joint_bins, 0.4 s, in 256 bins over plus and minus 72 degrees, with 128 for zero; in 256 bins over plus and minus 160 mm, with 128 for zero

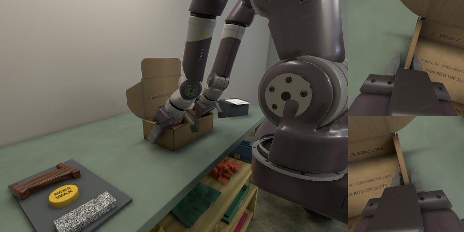R joints -23 22 25 119 67 -25 -42, 450 -120 29, 51 -21 -83, -13 -98 16, 26. L joints -19 15 36 112 63 -22 -46, 461 129 29, 53 18 -83, 7 -98 -17, 32. Torso joints 673. Base. Camera 38 517 285, 62 -72 -30, -76 -65 -2

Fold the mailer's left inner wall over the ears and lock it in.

128 128 128 128 128 128 128 72 128 128 129 127 127 128 129 83 128 128 128 128
